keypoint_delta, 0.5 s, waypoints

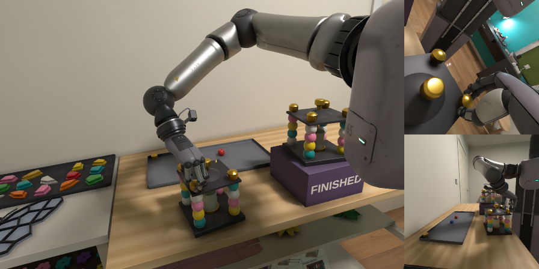R -41 286 445, 0 100 0, 58 0 -82, 19, tips 11 23 104, 20 55 105, 6 54 105, -8 36 47. Base. Camera 1239, -3 36 93, 100 9 0

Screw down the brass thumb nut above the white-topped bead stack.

R501500501467500465532500532t501493500i500508500m500509500r500499504 B500500500
